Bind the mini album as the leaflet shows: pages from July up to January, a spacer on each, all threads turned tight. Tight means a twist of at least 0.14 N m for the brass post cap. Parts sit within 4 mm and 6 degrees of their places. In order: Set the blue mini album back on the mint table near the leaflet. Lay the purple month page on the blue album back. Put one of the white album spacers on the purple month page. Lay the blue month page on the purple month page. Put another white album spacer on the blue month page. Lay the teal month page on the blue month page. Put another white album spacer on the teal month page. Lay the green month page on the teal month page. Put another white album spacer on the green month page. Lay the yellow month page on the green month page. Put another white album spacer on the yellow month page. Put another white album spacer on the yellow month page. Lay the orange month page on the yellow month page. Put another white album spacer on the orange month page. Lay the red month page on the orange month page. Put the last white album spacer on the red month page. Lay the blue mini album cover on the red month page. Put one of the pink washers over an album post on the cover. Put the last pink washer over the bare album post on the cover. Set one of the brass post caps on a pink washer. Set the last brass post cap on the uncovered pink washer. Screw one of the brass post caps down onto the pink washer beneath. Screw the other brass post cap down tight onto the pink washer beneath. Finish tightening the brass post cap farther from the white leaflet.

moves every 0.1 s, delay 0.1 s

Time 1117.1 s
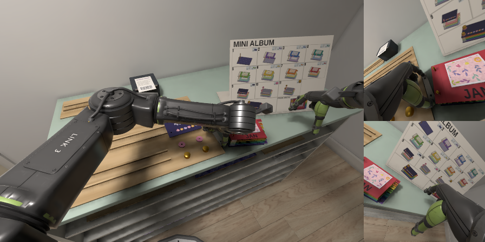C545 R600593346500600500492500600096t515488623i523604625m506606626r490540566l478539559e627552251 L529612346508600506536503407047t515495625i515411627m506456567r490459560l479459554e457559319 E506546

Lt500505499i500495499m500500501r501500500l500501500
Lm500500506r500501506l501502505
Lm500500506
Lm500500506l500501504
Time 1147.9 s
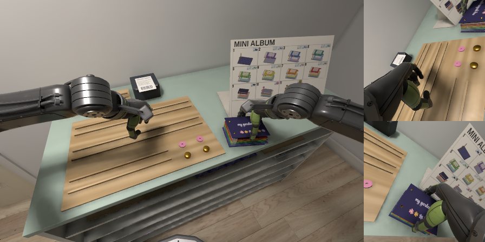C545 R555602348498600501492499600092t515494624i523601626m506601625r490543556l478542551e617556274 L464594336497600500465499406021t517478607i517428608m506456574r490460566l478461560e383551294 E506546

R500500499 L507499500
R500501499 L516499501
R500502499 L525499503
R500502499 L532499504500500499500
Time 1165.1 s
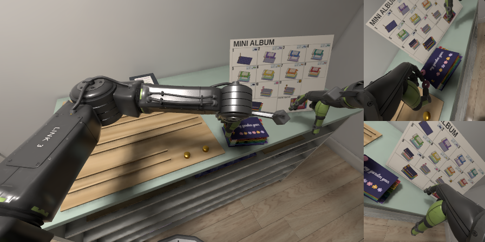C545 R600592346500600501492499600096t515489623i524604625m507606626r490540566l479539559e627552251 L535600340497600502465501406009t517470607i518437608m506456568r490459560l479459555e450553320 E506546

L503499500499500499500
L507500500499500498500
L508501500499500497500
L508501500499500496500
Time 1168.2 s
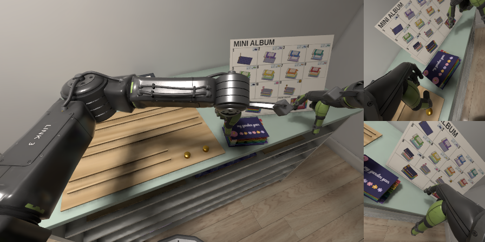C545 R600592346500600501491499600096t515489623i524604625m507606626r490540566l479539559e627552251 L534593337502600500465501406021t516478607i517427608m506457574r490459564l478460558e447551321 E506546

Lr500501501l500501501
Lt501502504i500497505m500500504
Lt501510513i501487514m499495523
Lt501522517i501474516m498472544l501500501
Lt500530512i503472510m498448545
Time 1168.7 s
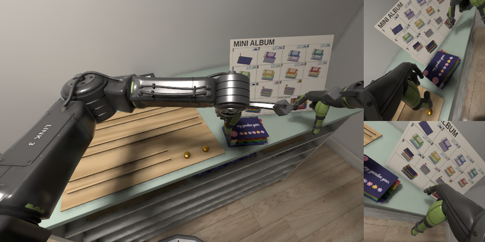C545 R600592346500600501492500600096t515489623i524604625m507606626r490540566l479539559e627552251 L534593337502600500465501406026t517481611i516423614m507457581r490460566l478461559e447551321 E506546

Lt500524504i505484503m498446528
Lt498513500i506495500m503465508
Lt498505499i504498500m502482500
hold
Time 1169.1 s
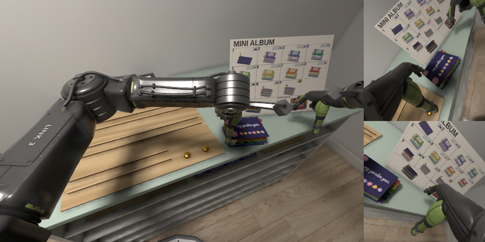C545 R600592346500600501492499600096t515489623i524604625m507606626r490540566l479539559e627552251 L534593337502600500465501406096t517511623i521397625m504402626r490460566l479461560e447551321 E506546

Lm501495500
L497499498500499500500t499489501i501513501m501512500
L493499496500497500500t500484501m500512500
L489500495501494500500t500485501i500511500m500512500
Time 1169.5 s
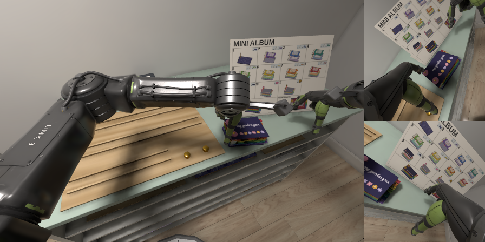C545 R600592346500600501492499600096t515489623i524604625m507606626r490540566l479539559e627552251 L534593337502600500466500406096t515510624i523398625m506396625r490460566l479460560e447551321 E506546

L485502493501492501500t500488500i500509499m500512500
L481505491501490502500t500487500i500511500m500512500
L479507490501487502500t500486500i500511500m500512500e498500500
L478510489501486502500t500488500i500512500m500512500e498500500
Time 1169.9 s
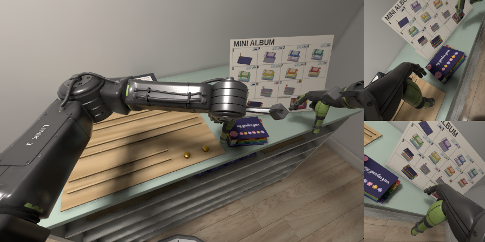C545 R600592346500600501491499600096t515489623i524604625m507606626r490540566l479539559e627552251 L528594335501600501477502403063t515492624i524414625m506414625r490460566l479460560e444551321 E506546

L479512490501486502500t500501500i500501500m500501500
L482514491501487502500t500497500i500502500m500503500r500500499l500500498
L486513492501489501500i500505500m500505500r500500501l500501500e503497500
L490511494500491501500i500505500m500505500e504493500
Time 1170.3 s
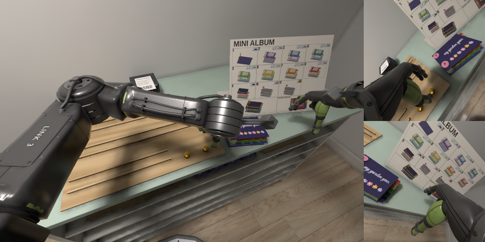C545 R600592346500600501492500600096t515489623i524604625m507606626r490540566l479539559e627552251 L519600331498600503498503400048t515484625i524421626m506421626r490460566l479460560e444553321 E506546

L494508496500494501500t500496500i500505500m500505500r500500501l500500501e504497500
L496505498500496501500t500495499m500502499r500500499l500500499e503501500
Lt500498500m500501500r499500500l500499500e502501500
Lt500497499i500503499m500503499r500500499l500500499
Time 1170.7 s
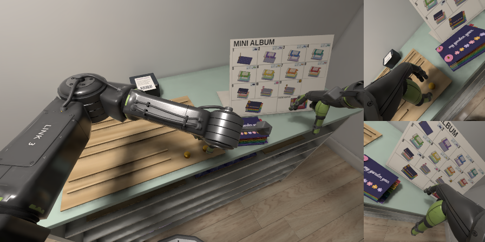C545 R600592346500600501492500600096t515489623i524604625m507606626r490540566l479539559e627552251 L516604329497600503508504400036t515479624i524427626m506427625r490460566l479461560e445551321 E506546

L499499499t500501500i500501500m500500501r500500501l500500501
hold
L500501500i500499500m500499500
L501505502
L501510503
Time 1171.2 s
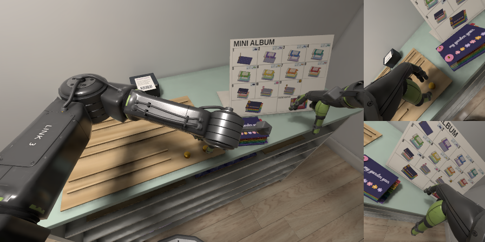C545 R600592346500600501491499600096t515489623i524604625m507606626r490540566l479539559e627552251 L516604329497600503508503400035t515478624i524429625m506428626r490460567l479461560e445552321 E506546

L500512502r500500499
L500512501
L499509500
L499505499
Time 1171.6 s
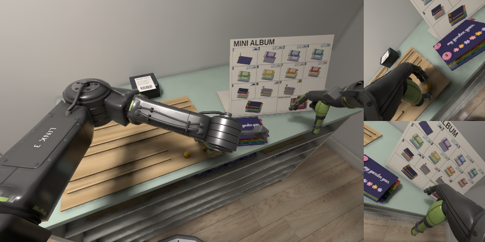C545 R600592346500600501492500600096t515489623i524604625m507606626r490540566l479539559e627552251 L517609330497600503508503400035t515478624i524428625m506428625r490460566l479461560e445555321 E506546

L499502499
hold
hold
hold
Lt500496500i500504500m500504500
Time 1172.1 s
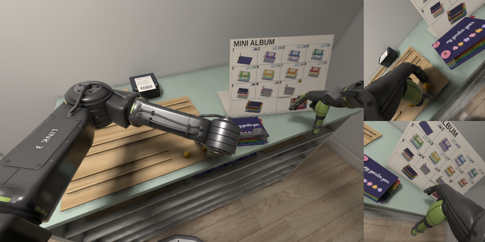C545 R600592346500600501491499600096t515489623i524604625m507606626r490540566l479539559e627552251 L517611331497600503508503400035t515478624i524428625m506428625r490460566l479461560e445556321 E506546

hold
Lt500496500i500504500m500504500
Lt500497500i500504500m500504500
Lt500497500i500504500m500504500
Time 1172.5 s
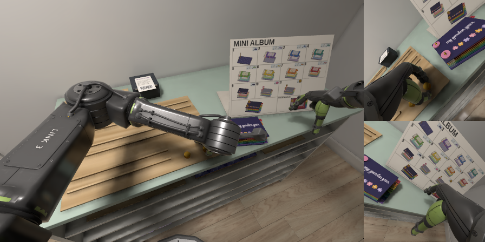C545 R600592346500600501492499600096t515489623i524604625m507606626r490540566l479539559e627552251 L517611331497600503508503400027t515474624i524432625m506432625r490460566l479461560e445556321 E506546

Lt500497500i500504500m500504500
Lt500497500i500504500m500504500
Lt500497500i500504500m500504500
Lt500497500i500504500m500504500
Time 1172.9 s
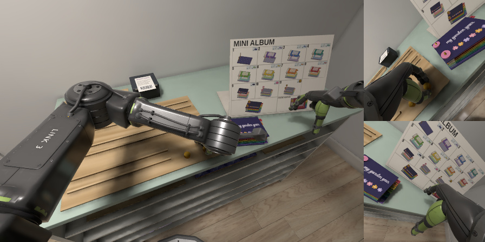C545 R600592346500600501492499600096t515489623i524604625m507606626r490540566l479539559e627552251 L517611331497600503508503400019t515471624i524437625m506437625r490460566l479461560e445556321 E506546

Lt500501500i500504500m500502500
Lt500499500i499500500
Lt500493498i499502499m500503499r500500499l500500499
Lt501486496i499504498m500505497r500500497l501500497
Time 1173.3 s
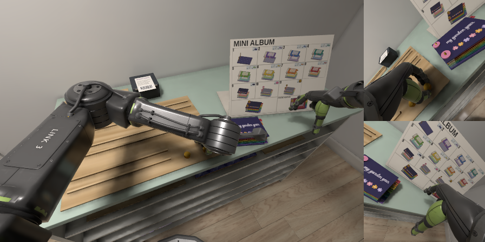C545 R600592346500600501492499600096t515489623i524604625m507606626r490540566l479539559e627552251 L517611331497600503508503400018t515472624i524439625m506439625r490460566l479461560e445556321 E506546

Lt501483495i499507498m500507497
Lt501485496r500500497
Li499507498r500500497l501500497
hold
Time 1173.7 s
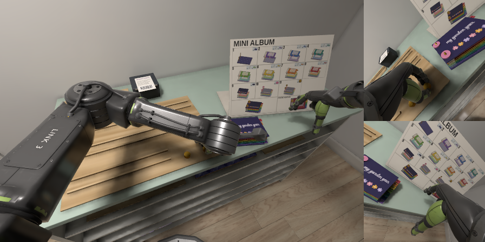C545 R600592346500600501492499600096t515489623i524604625m507606626r490540566l479539559e627552251 L517611331497600503508503400015t516469624i523440625m507439625r490460563l479461557e445556321 E506546

Lm499508497r500500497
L499495499r500500497l500500498
L499488499
L499480500m500507497r500499498l500500498
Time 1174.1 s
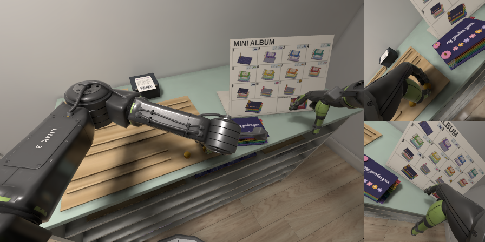C545 R600592346500600501491500600096t515489623i524604625m507606626r490540566l479539559e627552251 L517610330497600503508503400014t516469624i524440625m506439625r491460559l479461554e445555320 E506546

L501473502501501500500
L507470509501502500500
L515471519500503500500r499499499l500499499e510481499
L522479527500504499500e512487499
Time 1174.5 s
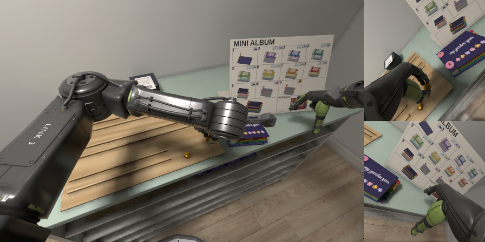C545 R600592346500600501491499600096t515489623i524604625m507606626r490540566l479539559e627552251 L519599334497600504506504400014t515469624i524440625m506439625r491459558l479461553e446550321 E506546

L526490532500504499500e518495498
L524499531500504500500r500499499l500499499e521498497
Re500502500 L521501526500503500500
L516498520501503499500
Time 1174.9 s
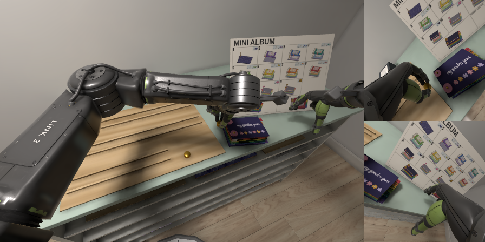C545 R600592346500600500492500600096t515489623i524604625m507606626r490540566l479539559e627551251 L530594347496600503501503400014t515469624i524440625m506439625r490459557l478459552e453545320 E506546

L512499514r500499499l500499499
L506502508
L503499503
hold
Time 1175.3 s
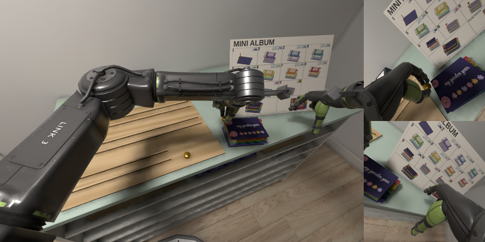C545 R600593346500600500492500600096t515489623i524604625m507606626r490540566l479539559e627552251 L535596353497600504499504400014t515469624i524440625m506439625r490458556l478458551e458547319 E506546

hold
hold
L502499500
L507499501
L510500500499500500500
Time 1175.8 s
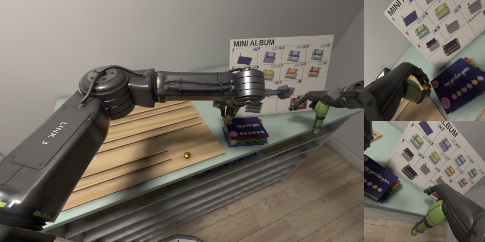C545 R600592346500600501491499600096t515489623i524604625m507606626r490540566l479539559e627552251 L535595353497600504499504400014t515469624i524440625m506439625r490457556l478458551e459547319 E506546

L509500500
L505502500
L502503500
hold
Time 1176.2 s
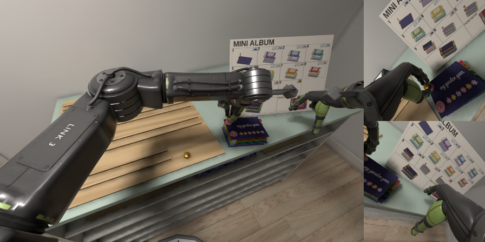C545 R600592346500600501492499600096t515489623i524604625m507606626r490540566l479539559e627552251 L539596353497600503498503400014t515469624i524440625m506439625r490457556l478458551e463547318 E506546

hold
hold
L499500499
L499501499
L499502498
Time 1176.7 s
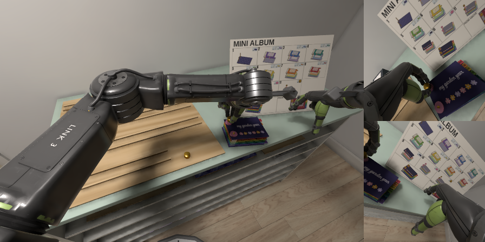C545 R600592346500600501491499600096t515489623i524604625m507606626r490540566l479539559e627552251 L540597354497600503499503400014t515469624i524440625m506439625r490457556l478458551e463548318 E506546

L499503498
L499503499
L499502499
L499502499
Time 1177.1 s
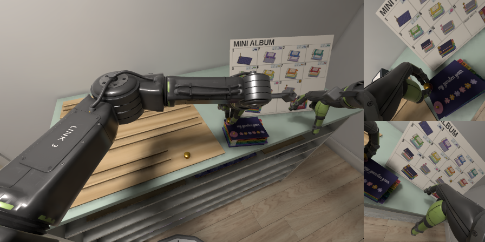C545 R600592346500600501491499600096t515489623i524604625m507606626r490540566l479539559e627552251 L540599353497600503499503400014t515469624i524440625m506439625r490457556l478458551e463549318 E506546

Lt501485496i499507498m499508497
L499499499
L499498499
hold
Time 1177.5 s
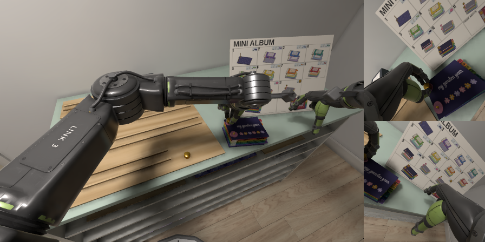C545 R600592346500600501492499600096t515489623i524604625m507606626r490540566l479539559e627552251 L540599353497600503499503400013t515468624i524440625m506439625r490457556l478458551e463549318 E506546

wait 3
Lt501491497i499505498m500507497
L499498499t500497499i500501499m500502499
Lt500501500i500499500m500499500
L498498499t500503500i500496500m500496500
L496493497t500505500i500493500m500494500
L492489494t500511500i500487500m500489500r500503503l500501501
L483490488t500508500i500491500m500492500r500502506l501502505
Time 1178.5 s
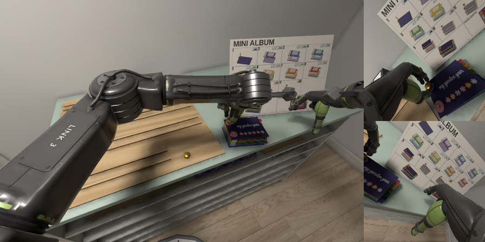C545 R600592346500600501491500600096t515489623i524604625m507606626r490540566l479539559e627552251 L539597353497600503498503400022t515472624i524435625m506434626r490458556l478458551e462548318 E506546

L475494482t500505500r500501505l500502504
L467497477500498500500m501499500r500500503l501501506
L462498472501497500500r500499504
L460500470501497501500l501500504e468499503
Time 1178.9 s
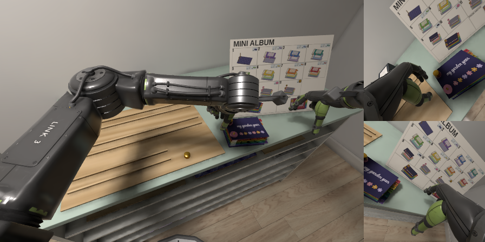C545 R600592346500600501491499600096t515489623i524604625m507606626r490540566l479539559e627552251 L527595345497600504500504400036t515479624i524428625m506428626r490460561l478461556e452547320 E506546

L459502470500497501500l500500502e470498501
L461507471r500500502e472501500
L463511473500498500500l500500501e476494498
L469513478500497500500e482493498
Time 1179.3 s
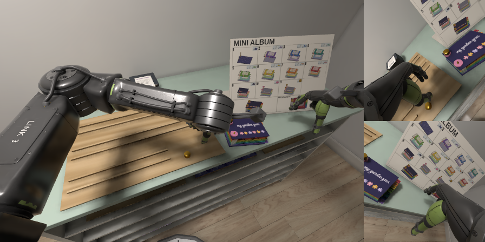C545 R600592346500600501491499600096t515489623i524604625m507606626r490540566l479539559e627552251 L511597332497600505503505400036t515479624i524428625m507428626r490459565l478461559e438547321 E506546

L476515482r500501501e489495498
L483512486500499501500e492491499
L488510491500499501500e497494499
L493505495
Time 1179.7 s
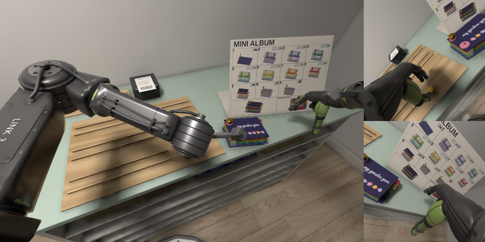C545 R600593346500600500491500600096t515489623i524604625m507606626r490540566l479539559e627552251 L501603325497600505506505400036t515479624i524428625m507428626r490460566l479461560e432544320 E506546

hold
L499499499
hold
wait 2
L499504499
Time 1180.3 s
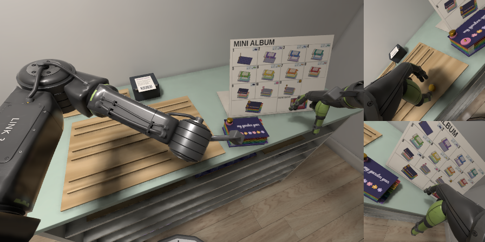C545 R600592346500600501492499600096t515489623i524604625m507606626r490540566l479539559e627552251 L500604324497600505507505400036t515479624i524428625m507427626r490460566l479461560e431543320 E506546

L500508500
L500511500
L500512499
L499510499
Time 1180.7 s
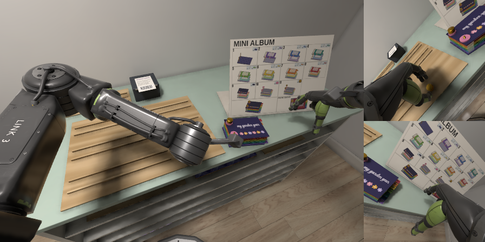C545 R600592346500600501492499600096t515489623i524604625m507606626r490540566l479539559e627552251 L500608324496600505507505400036t515479624i524428625m507427626r490460566l479461560e432546320 E506546

L499507499
L499504499
hold
hold
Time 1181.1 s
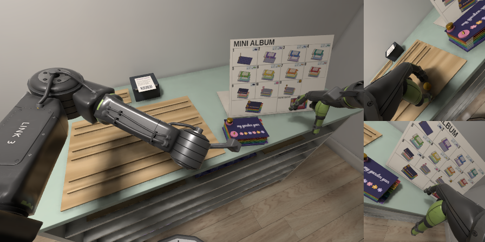C545 R600592346500600501491499600096t515489623i524604625m507606626r490540566l479539559e627552251 L500611324497600505507505400036t515479624i524428625m507427626r490460566l479461560e432548320 E506546

hold
Lt500496500i500504500m500506499
hold
Lt500496500i500504500m500505500
Lt500496500i500504500m500504500
Li500504500m500504500
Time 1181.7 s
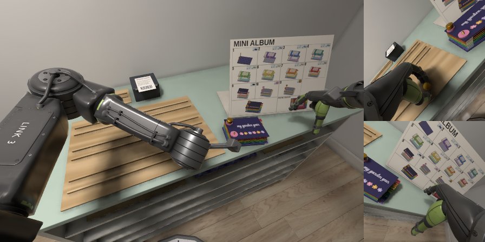C545 R600592346500600501492499600096t515489623i524604625m507606626r490540566l479539559e627552251 L500611324497600505507505400028t515475624i524431625m507433625r490460566l479461560e432548320 E506546

Lt500497500i500504500m500505500
Lt500496500i500504500m500505500
Lt500496500i500504500m500505500
Lt500496500i500504500m500505500
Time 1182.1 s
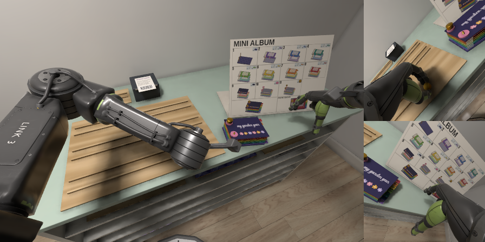C545 R600592346500600501492499600096t515489623i524604625m507606626r490540566l479539559e627552251 L500611324497600505507505400020t515472624i524436625m507438625r490460566l479461560e432548320 E506546

Lt500501500i500504500m499500500
Li499505500
Lt500497499i499500500m500502499
Lt501490498i499501499m500505498r500500499l500500499
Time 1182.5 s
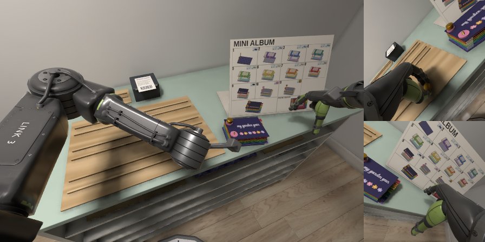C545 R600592346500600501492499600096t515489623i524604625m507606626r490540566l479539559e627552251 L500611324497600505507505400018t515472625i524440625m506439626r490460566l479461560e432548320 E506546

Lt501485496i499503498m500507497r500500497l500500497
Lt501487497m500506498l501500497
Li499505499m500507498r500500497
Lr500500497l501499498
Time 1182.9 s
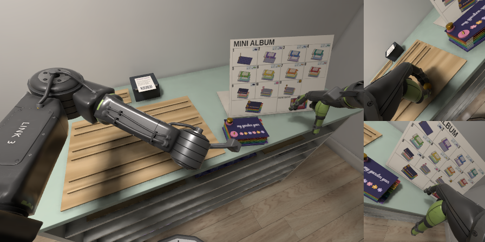C545 R600592346500600501492499600096t515489623i524604625m507606626r490540566l479539559e627552251 L500611324497600505507505400015t516470624i524439625m506440625r490460564l479460557e432548320 E506546

Li499506498l500500498
L499495499t500488497m499507497r500500497l500500498
L499486499r500500497l500500498
L499483500500497499500t500487496l500499498
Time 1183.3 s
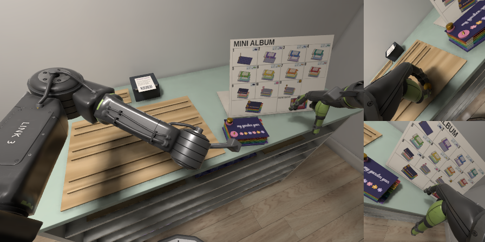C545 R600592346500600501491500600096t515489623i524604625m507606626r490540566l479539559e627552251 L500611324497600505507505400015t516470624i523440625m506440626r491460561l479460555e432548320 E506546

L499488499500491499500t500486496m500507497r500499497l500499498e508489500
L499493499500486500500l500499498e517484500
L500493499500484501500e520485500
L500493499500482501500r499499499l500499498e521483499
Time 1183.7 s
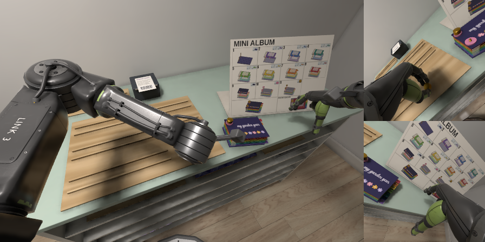C545 R600592346500600501491500600096t515489623i524604625m507606626r490540566l479539559e627552251 L501606324497600504519505402015t515470624i524440625m506441626r491459557l479459552e435543320 E506546

L499493499500481500500t500486496m500508497e520477497
L499493499500482500500e519480496
L499493499500482500500t500485495i499506498m500508496r500498499e517483496
L499491499500483500500e517479494
